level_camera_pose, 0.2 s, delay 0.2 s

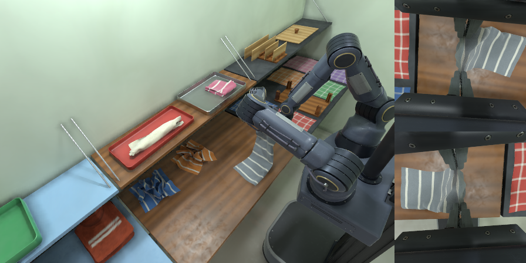R 332 859 828, -13 98 11, 66 0 75, 4. L 267 858 886, 13 98 -12, -66 0 -75, 2. Base. Camera 1013, -7 69 73, 100 10 0
R583715457487598511566500575004 L567714472513598488434500425002 B500500500

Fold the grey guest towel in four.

R589725465487598512568500573002 L573725480513599488432500426001
